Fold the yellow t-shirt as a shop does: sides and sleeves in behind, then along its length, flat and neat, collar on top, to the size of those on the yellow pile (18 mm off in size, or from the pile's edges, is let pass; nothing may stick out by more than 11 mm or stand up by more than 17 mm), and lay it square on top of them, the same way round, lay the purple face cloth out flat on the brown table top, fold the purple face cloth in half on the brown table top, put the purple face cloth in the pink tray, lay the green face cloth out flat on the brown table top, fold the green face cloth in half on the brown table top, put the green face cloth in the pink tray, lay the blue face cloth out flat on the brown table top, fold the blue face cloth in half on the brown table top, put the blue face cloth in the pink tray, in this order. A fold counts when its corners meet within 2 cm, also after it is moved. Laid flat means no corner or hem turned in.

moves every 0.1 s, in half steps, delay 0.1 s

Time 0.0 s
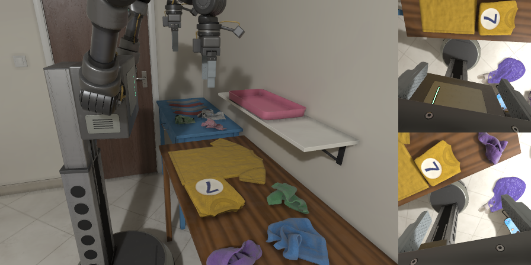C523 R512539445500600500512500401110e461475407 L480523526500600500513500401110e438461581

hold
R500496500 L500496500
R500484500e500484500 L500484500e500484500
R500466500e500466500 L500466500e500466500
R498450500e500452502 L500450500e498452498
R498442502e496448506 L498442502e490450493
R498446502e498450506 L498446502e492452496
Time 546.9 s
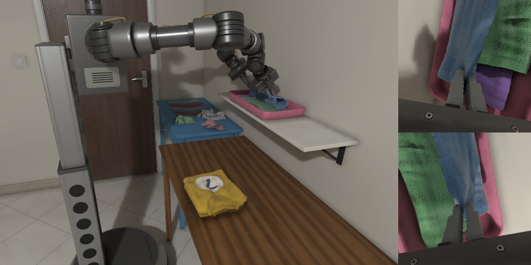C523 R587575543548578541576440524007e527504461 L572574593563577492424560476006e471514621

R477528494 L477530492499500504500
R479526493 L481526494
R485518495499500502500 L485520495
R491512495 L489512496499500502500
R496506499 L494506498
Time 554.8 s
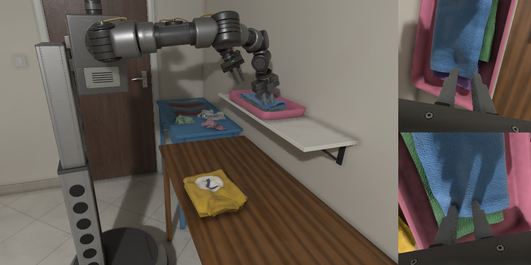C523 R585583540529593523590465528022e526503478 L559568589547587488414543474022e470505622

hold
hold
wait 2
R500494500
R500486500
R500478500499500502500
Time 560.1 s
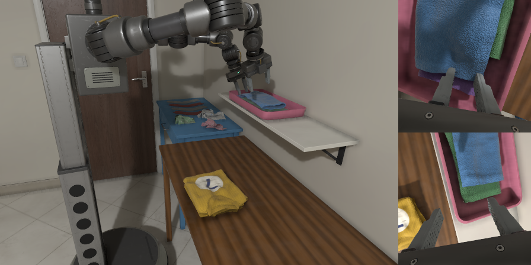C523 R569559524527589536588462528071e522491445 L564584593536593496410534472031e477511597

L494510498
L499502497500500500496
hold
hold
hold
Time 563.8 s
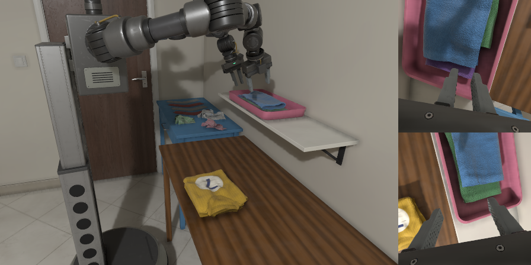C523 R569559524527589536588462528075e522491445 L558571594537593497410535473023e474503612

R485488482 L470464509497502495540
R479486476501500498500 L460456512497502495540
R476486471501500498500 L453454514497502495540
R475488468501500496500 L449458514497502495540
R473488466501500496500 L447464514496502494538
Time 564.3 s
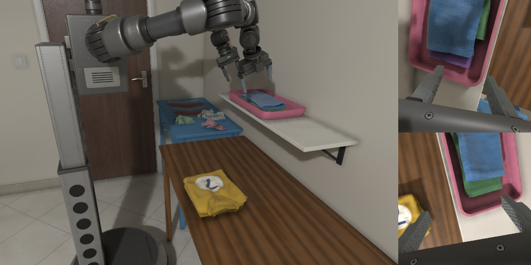C523 R565556519528589536588461528110e520489438 L550563596540592495411537473072e468499626

R474490464501502496500 L442470514496502494500e456480570
R473490466501500496500 L441476512496502494500e454470563
R472492465501500496500 L439478511496504494500
R472492463 L437480513496504494500
R474494464501500498500 L437484513497502495500
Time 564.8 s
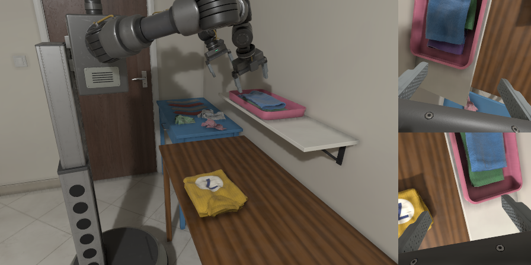C523 R558554510532587537586457527110e515489427 L536555600545589492413542474110e457494642

R475494466501500496500 L441488512497502495500
R478496472 L449494508497502495500
R482498477 L460496506
R490498486 L476498503498502499500
R496500494500500500500 L491500501
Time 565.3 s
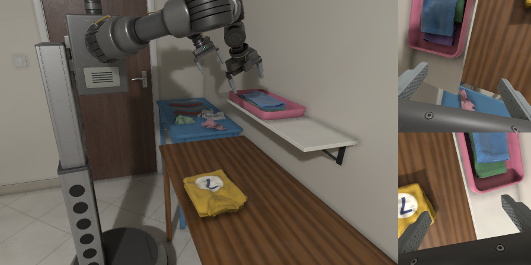C523 R552552503534586538585455526110e511490418 L522552602549586489415545474110e447494654

hold
L500502500500500500500
L500500500
R501500503500500500495
R506500508
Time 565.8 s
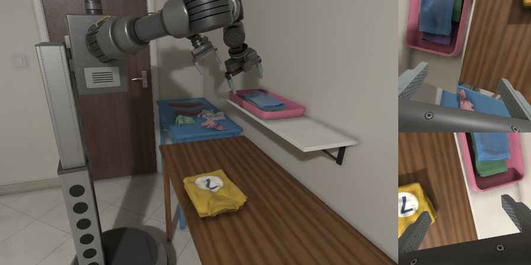C523 R552553502534586538585455526110e510490418 L521553602549586488415545474110e446494655

R515502518497500501500
R528506530495502503495e521488543
R537512540495502503495e525484557
R544516546495502503495e529492565
R545518547492502504495e530498569
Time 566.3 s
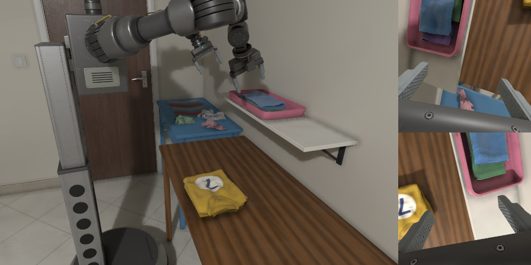C523 R557554507533588535586457527100e514488425 L521552602549586488415545475110e446494655

R546522545492502504495e528500573
R545526542492504504495
R545530541493502502495
R545532541495502503495
R544538538495502503495
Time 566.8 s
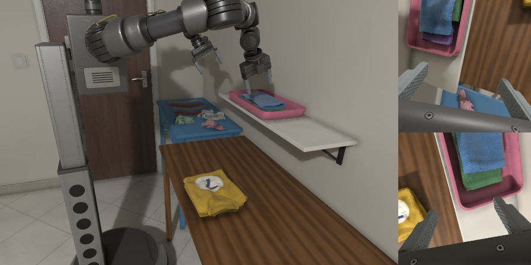C523 R568560518530591529588462527087e521489443 L521552602549586488415545474110e446494655

R541542535495502503495
R538544532496502501495
R535542529496502501495
R527536522496502501495
R518526515497502501495
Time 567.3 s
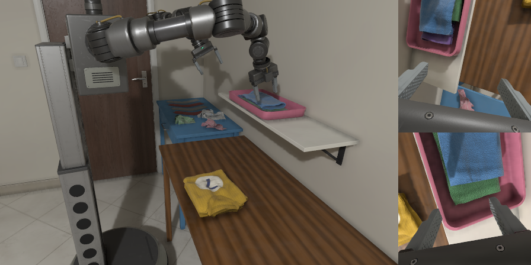C523 R579570527529593525589465528075e525495460 L521552602549586488415545474110e446494655

R511512506500500500495
R502504501500500500495
R499500497500500500495
R498500499500500500495
R500498500500500500495
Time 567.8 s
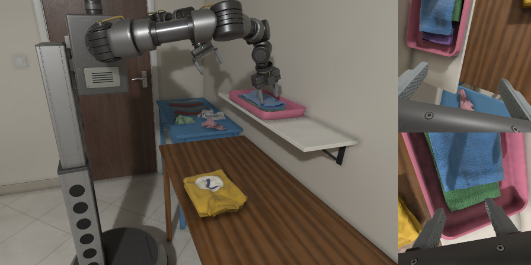C523 R581574529528593524590466528062e526497464 L521552602549586488415545475110e446494655

R500498500500500500495
R500500500500500500495
R500500500500500500495
R500500500500500500495
R500498500500500500495
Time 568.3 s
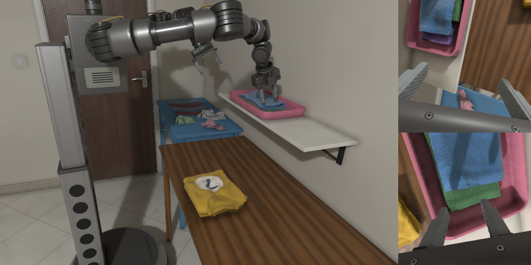C523 R581574529528593524590466528050e526497464 L521552602549586488415545474110e446494655

R498500499500500500495
R498500499501500498495
R500500500501500498495
R500500500500500500495
R500500500500500500495
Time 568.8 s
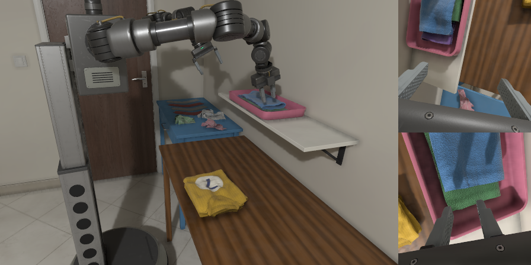C523 R581574529529593524590465528037e526497464 L521552602549586488415545474110e446494655

R500500500500500500495
R500500500500500500495
R498498499500500500495
R498498499500500500540
R497490497500500500540
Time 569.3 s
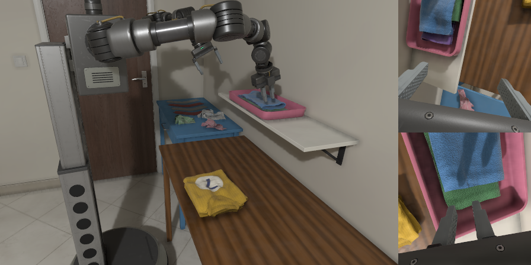C523 R581574529528593524590465528025e526497464 L521552602549586488415545474110e446494655

R492478493501500498540
R483462488503500499540
R477450482505498497540e490468454
R470444475506498496540e487464445
R464446469506498496540
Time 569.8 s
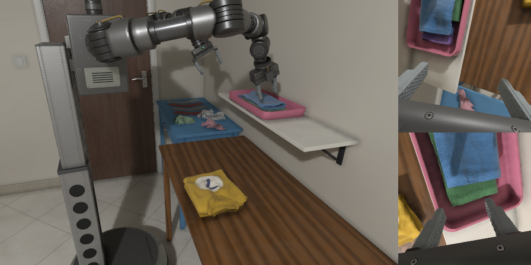C523 R579567527529592526589464527070e525493458 L521553602549586488415545474110e446494655

R458454463506498496500
R455462459507498498500
R449472456507496498500
R450476454507496498500
R449480451506498496500
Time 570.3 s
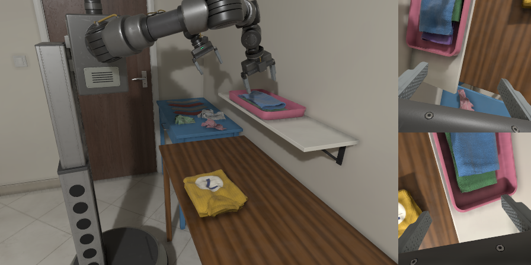C523 R568556518532589531587459527110e520488441 L521552602549586488415545474110e446494655

R449484451506498496500
R450490454505498497500e468500430
R454492455504498499500
R461496464504498499500
R471498473
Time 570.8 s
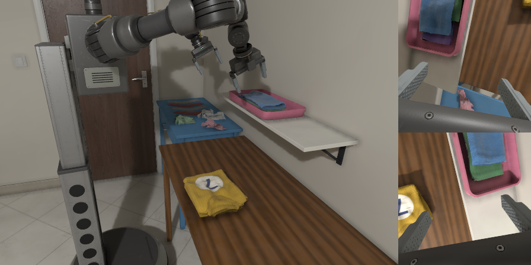C523 R556553506535587536585455526110e513488423 L521552602549586488415545475110e446495655

R485500487
R495500496500500500500
hold
hold
R500500500
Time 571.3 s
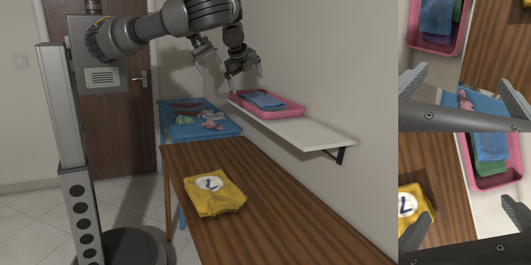C523 R552553502535586537585454526110e510490418 L521552602549586488415545474110e446494655

hold
hold
hold
hold
hold
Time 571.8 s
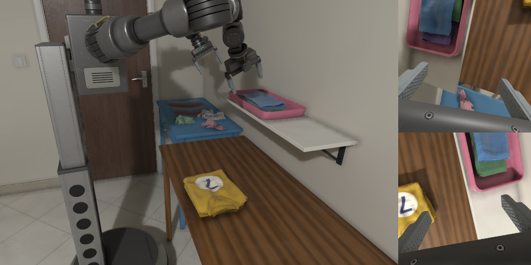C523 R552553502535586537585454526110e510490418 L521552602549586488415545475110e446494655

hold
hold
hold
hold
hold
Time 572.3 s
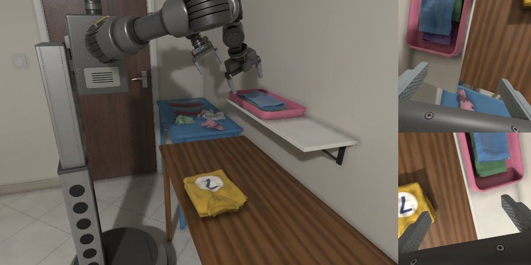C523 R552553502535586537585454526110e510490418 L521552602549586488415545475110e446494655

done
